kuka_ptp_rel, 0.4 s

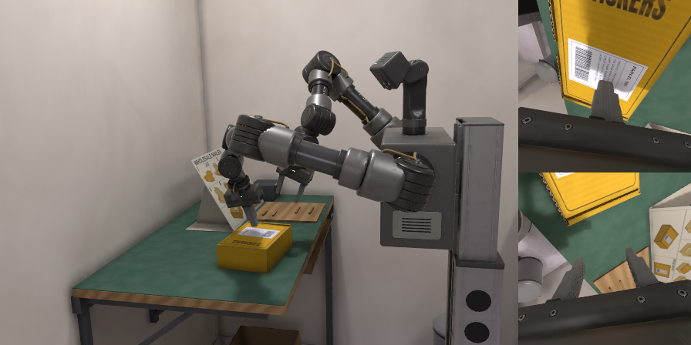R joints 138 0 -116 128 -69 16 128, 436 -122 167, 34 -29 -89, 91 -12 39, 60. L joints 109 6 -107 81 -65 37 75, 519 3 106, -23 -25 -94, 97 -12 -20, 0. Torso joints 656. Base. Camera 97 1395 553, 27 -94 -20, -96 -27 -4

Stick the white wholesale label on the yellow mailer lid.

R: PTP_REL {A1 3.33, A2 12.88, A3 -5.28, A4 1.52, A5 -1.26, A6 0.29, A7 -13.66}
L: PTP_REL {A1 -0.64, A2 -0.28, A3 0.25, A4 4.57, A5 -0.19, A6 -5.57, A7 3.60}
L: GRIP(0.2)
